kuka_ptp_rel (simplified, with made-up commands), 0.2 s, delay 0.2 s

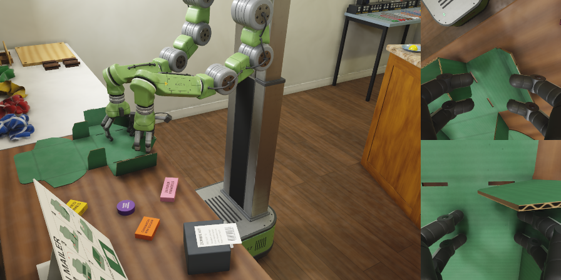R joints -19 3 43 52 41 -120 -120, 516 -48 16, 1 0 -100, -100 -1 -1, 69, tips 19 -43 145, 18 42 144, -18 40 145, -18 -43 145. L joints 5 -13 68 49 61 -136 -72, 500 193 89, -2 -17 -98, 50 85 -16, 41, tips 18 29 131, 18 -28 130, -18 -29 131, -18 29 130. Torso joints 735. Base. Camera 912 1332 800, -45 -74 -50, -87 50 3

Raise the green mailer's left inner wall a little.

R: GRIP(72.1)
R: SET_middle({middle_x 0.0, middle_y 1.1, middle_z 0.1})
L: PTP_REL {A1 1.88, A2 1.81, A3 -0.07, A4 -2.49, A5 -0.47, A6 1.61, A7 5.55}
L: GRIP(41.3)
